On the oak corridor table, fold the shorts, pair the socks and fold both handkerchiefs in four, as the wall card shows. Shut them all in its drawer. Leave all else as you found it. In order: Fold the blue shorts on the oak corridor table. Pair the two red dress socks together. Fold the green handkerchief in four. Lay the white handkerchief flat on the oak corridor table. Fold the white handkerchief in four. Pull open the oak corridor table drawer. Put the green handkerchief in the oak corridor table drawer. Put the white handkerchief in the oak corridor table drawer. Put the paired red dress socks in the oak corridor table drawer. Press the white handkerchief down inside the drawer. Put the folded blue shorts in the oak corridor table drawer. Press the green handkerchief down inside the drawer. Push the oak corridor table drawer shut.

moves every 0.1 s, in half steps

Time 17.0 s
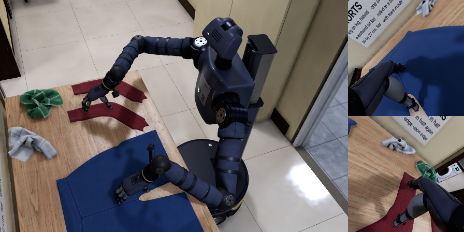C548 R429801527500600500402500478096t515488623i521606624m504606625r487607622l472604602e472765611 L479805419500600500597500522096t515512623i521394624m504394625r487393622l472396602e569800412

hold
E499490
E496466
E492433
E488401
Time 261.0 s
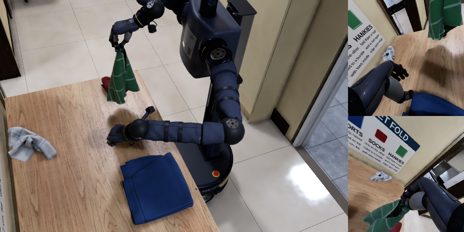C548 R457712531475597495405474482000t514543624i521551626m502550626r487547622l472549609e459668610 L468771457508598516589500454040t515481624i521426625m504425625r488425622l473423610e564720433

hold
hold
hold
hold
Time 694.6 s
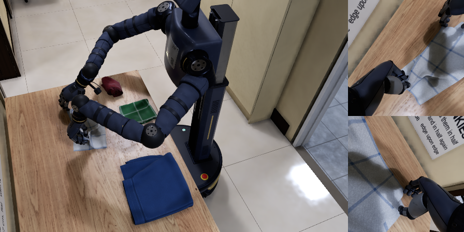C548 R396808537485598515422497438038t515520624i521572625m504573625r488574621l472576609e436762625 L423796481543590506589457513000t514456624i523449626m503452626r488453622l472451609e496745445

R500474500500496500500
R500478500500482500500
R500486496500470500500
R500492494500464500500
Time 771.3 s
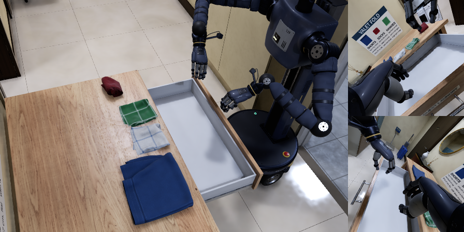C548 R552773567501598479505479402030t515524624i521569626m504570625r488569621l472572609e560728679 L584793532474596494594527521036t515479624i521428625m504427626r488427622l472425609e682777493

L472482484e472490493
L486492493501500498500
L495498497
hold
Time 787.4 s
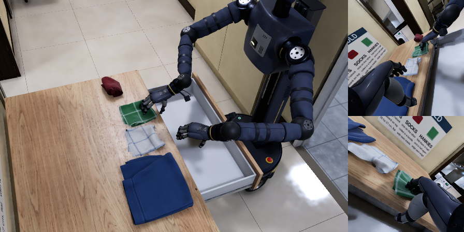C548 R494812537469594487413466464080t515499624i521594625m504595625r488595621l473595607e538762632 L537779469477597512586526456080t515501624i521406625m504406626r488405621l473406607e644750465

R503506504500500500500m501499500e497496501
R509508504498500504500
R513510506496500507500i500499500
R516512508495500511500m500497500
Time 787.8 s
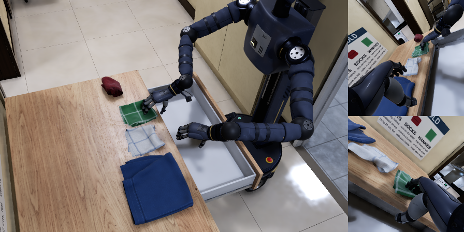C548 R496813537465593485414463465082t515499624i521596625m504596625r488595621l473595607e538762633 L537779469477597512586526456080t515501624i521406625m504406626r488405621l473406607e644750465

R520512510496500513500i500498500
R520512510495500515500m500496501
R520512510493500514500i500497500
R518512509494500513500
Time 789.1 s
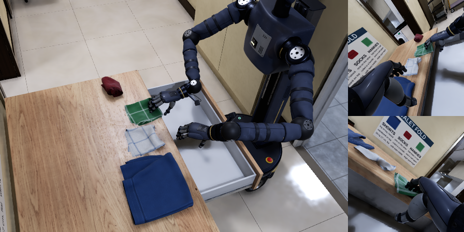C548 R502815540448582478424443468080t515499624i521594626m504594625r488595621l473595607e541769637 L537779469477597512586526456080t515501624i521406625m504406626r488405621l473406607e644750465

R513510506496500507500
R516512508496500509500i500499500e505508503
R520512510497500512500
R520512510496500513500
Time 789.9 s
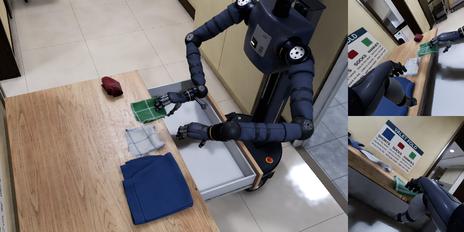C548 R508817542434570472435429473080t515499624i521595625m504594625r488595621l473595607e545774639 L537779469477597512586526456080t515501624i521406625m504406626r488405621l473406607e644749465

R507506504
Ri499497500
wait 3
R500500500500500500500
R498494499499500502500i500498501
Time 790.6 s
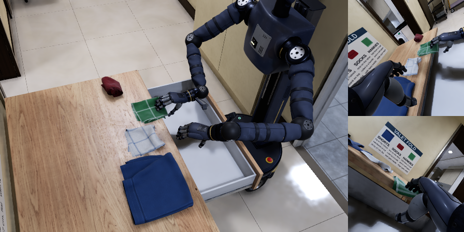C548 R508817543433569472437427473079t515499624i520593625m504593625r488595621l473595607e546775639 L537779469477597512586526456080t515501624i521406625m504406626r488405621l473406607e644749465

R496488500498500504500i501498501
R494484499497500505500i501500500
R489482499496500507500i500501500m500502500
R482484496496500507500i500502499m500503500
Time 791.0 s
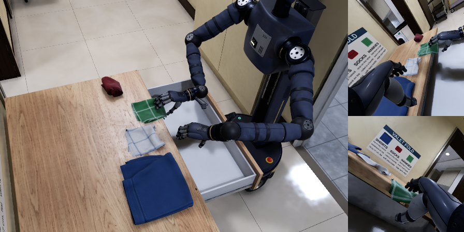C548 R507814542430565470440424475078t515499624i521593626m504592625r488595621l473595607e545774639 L537779469477597512586526456080t515501624i521406625m504406626r488405621l473406607e644749465

R475488492496500507500m500503500
R475492488497500505500i500501500e494490484
R476494490500502504500
R479496492500500504500
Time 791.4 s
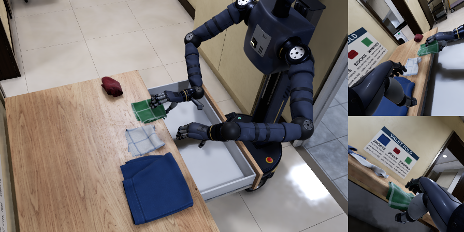C548 R501812540428562470443422476080t515499624i521595626m504594625r488595621l473595607e544773636 L537779469477597512586526456080t515501624i521406625m504406626r488405621l473406607e644749465

R486498493
R491498496
R495498497
hold
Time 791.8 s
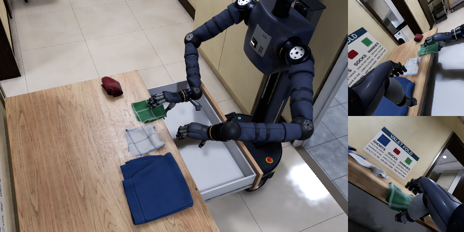C548 R499812539427562470443421476080t515499624i521594626m504594625r488595621l473595607e544772635 L537779469477597512586526456080t515501624i521406625m504406626r488405621l473406607e644749465

hold
hold
R502498501t500509500i500493500m500492500r500491500l500492502
R504496502t500513500i500489500m500488500r500487500l500489502
R504494502t500513500i500489500m500488500r500488500l500488501
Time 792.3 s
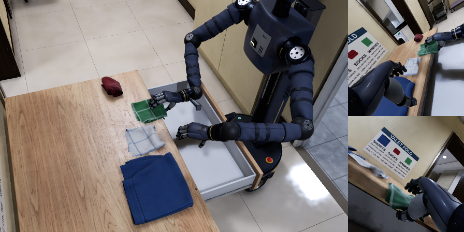C548 R500811539427562470443421476062t515509624i521586626m504585625r488585621l473585610e544772636 L537779469477597512586526456080t515501624i521406625m504406626r488405621l473406607e644749465

R504496502t500511500i500489500m500488500r500488500l500491499
R504496502t500511500i500489500m500488500r500488500l500490500
R504496502t500510500i500488500m500489500r500489500l500495500
R503496504t500507500i500494500m500495500r500495500l500495500
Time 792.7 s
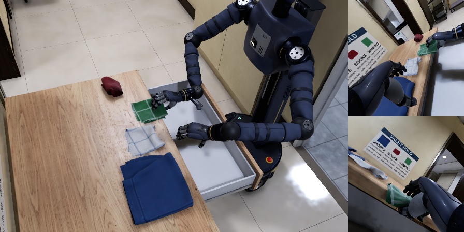C548 R500810540427562470443421476035t515522624i521572626m504571626r488571621l473575609e544772636 L537779469477597512586526456080t515501624i521406625m504406626r488405621l473406607e644749465

R504496502t500502500i500495500m500497500r500498500l500497500
R504496502t500499500r500497500l500495500
Rt500504499i500495499m500497499r500493500l500492500
R504498502t500502500i500500499m500500499r499500500l499500500
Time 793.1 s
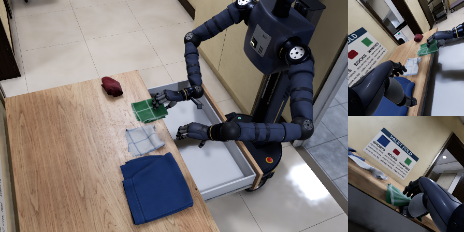C548 R501810540427562470443421476029t515524624i521567625m504568625r488566622l473568609e544772637 L537779469477597512586526456080t515501624i521406625m504406626r488405621l473406607e644749465

R504498502i500501500m500501500r500502500l500502500
R504498502
R504498502
R504498502
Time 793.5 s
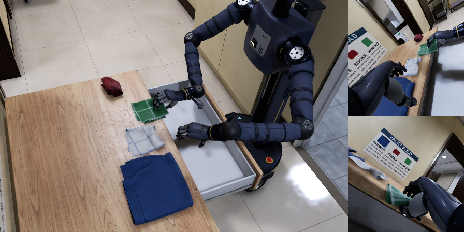C548 R502809540427562470443421476030t515524624i521569625m504570625r488569622l473571609e544772637 L537779469477597512586526456080t515501624i521406625m504406626r488405621l473406607e644749465

R504498502
R504498502
R504498502
hold
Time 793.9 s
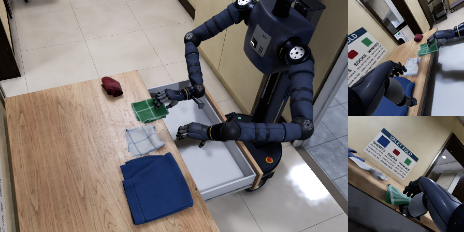C548 R502809540427562470443421476030t515524624i521569625m504570625r488569622l473571609e544772637 L537779469477597512586526456080t515501624i521406625m504406626r488405621l473406607e644749465

hold
hold
R503500504t500505500i500495500m500495500r500495500l500495500
R507500504
R509500504t500505500i500494500m500495500r500495500l500495500
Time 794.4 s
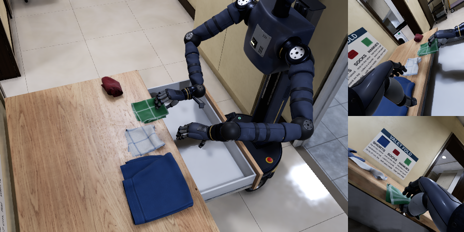C548 R503809541427562470443421476022t515528624i521565626m504565625r488565622l473567609e544773638 L537779469477597512586526456080t515501624i521406625m504406626r488405621l473406607e644749465

R507500504t500504500i500494500m500495500r500495500l500495500
R505500503t500504500i500494500m500495500r500495500l500495500
R508498502t500504500i500494500m500495500r500495500l500495500
R507498504t500504500i500494500m500495500r500495500l500495500
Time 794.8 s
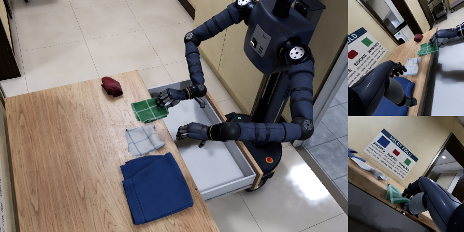C548 R505809541427562470443421476011t515533624i521558626m504559625r488559622l472561609e544773638 L537779469477597512586526456080t515501624i521406625m504406626r488405621l473406607e644749465

R507500504t500504500i500494500m500495500r500495500l500495500
R505502503t500504500i500494500m500495500r500495500l500495500
R505502503t499505500i500493499m500495500r500495500l500495500
R505500503t499505500i500493499m500495500r500495500l500495500
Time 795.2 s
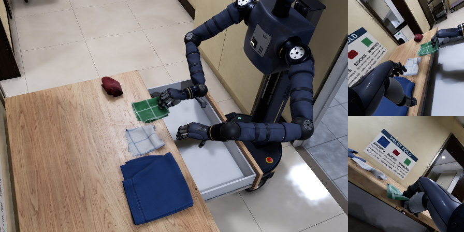C548 R506809542427562470443421476002t515536625i521552626m504554626r488553622l472555609e544773639 L537779469477597512586526456080t515501624i521406625m504406626r488405621l473406607e644749465

R505500503t500506499i500494498m500494499r500495500l500494500
Rt500508499m500494499r500495500e497496496
Rt501511497i499494498m500497498l501497500
Rt502525491i498488495m501494496
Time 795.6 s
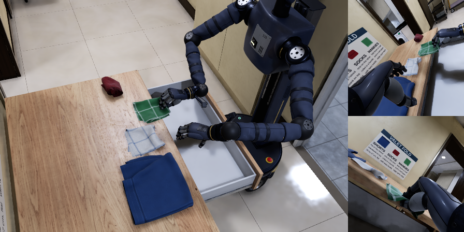C548 R506809542427562470443421476000t515535626i521550626m504551626r488548622l472549609e544773639 L537779469477597512586526456080t515501624i521406625m504406626r488405621l473406607e644749465

Rt504537484i498482492m501491495
Rt505539482i498479490m501489495
R500500500
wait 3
R504498502
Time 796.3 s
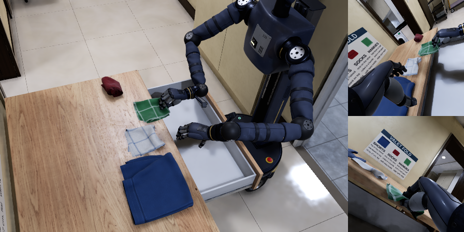C548 R506809542427562470443421476000t515536626i522551626m505551626r487548622l473549609e544773639 L537779469477597512586526456080t515501624i521406625m504406626r488405621l473406607e644749465

R507494504
R511490505
R513486506
R513486506
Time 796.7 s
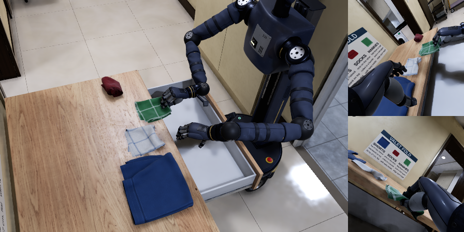C548 R509807543427562470443421476000t515537626i522551626m505551626r487548622l473549609e544773640 L537779469477597512586526456080t515501624i521406625m504406626r488405621l473406607e644749465

R511490505
R507492504
R505494503
hold
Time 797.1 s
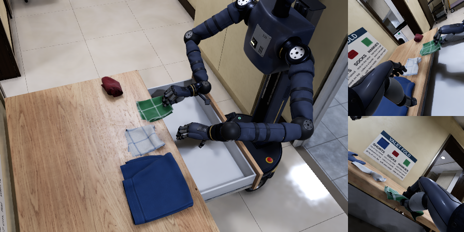C548 R510805544427562470443421476000t515537626i522551626m505551626r487548622l473549609e544773641 L537779469477597512586526456080t515501624i521406625m504406626r488405621l473406607e644749465

hold
hold
hold
R507490504
R513478504
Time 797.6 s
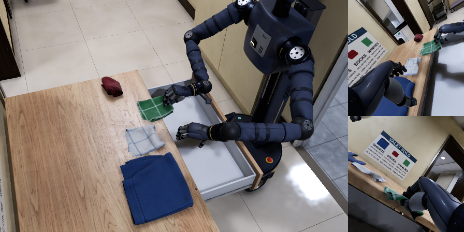C548 R511804544427562470443421476000t515537626i522551626m505551626r487548622l473549609e544773641 L537779469477597512586526456080t515501624i521406625m504406626r488405621l473406607e644749465

R519470507e493490505
R522466511e490488506
R525462512
R526462515
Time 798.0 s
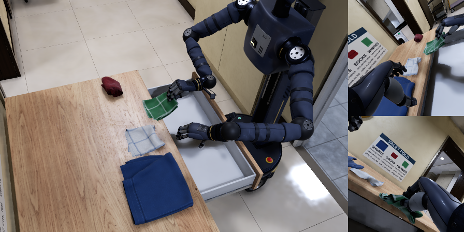C548 R516796546427562470443421476000t515537626i522551626m505551626r487548622l473549609e542771643 L537779469477597512586526456080t515501624i521406625m504406626r488405621l473406607e644750465

R527462518499500497500
R524466523
R518478527502502496500
R512490530503500495500e494490522
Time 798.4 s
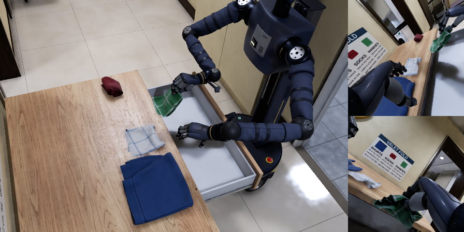C548 R521790551429564470441423476000t515537626i522551626m505551626r487548622l473549609e541770647 L537779469477597512586526456080t515501624i521406625m504406626r488405621l473406607e644750465

R505498540503500495500
R497498547503500495500
R491500547503500495500
R488502543502500496500
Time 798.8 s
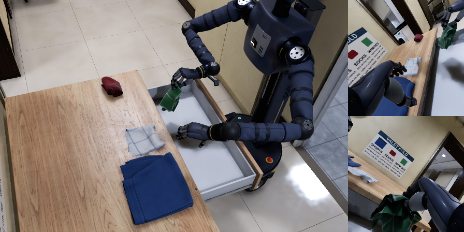C548 R520790561431567471438426474000t515537626i522551626m505551626r487548622l473549609e540768656 L537779469477597512586526456080t515501624i521406625m504406626r488405621l473406607e644750465

R485506540502500496500e498484541
R482512538502500496500e499484539
R481518535502500496500e501488538
R480524532502502496500e504494538
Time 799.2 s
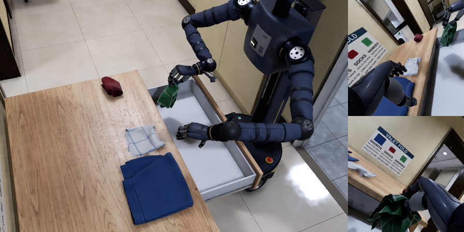C548 R517793569433569472436428473000t515537626i522551626m505551626r487548622l473549609e540765665 L537779469477597512586526456080t515501624i521406625m504406626r488405621l473406607e644750465

R480526528502500496500e506494529
R480524523e503492526
R484520519501500498500
R489514513
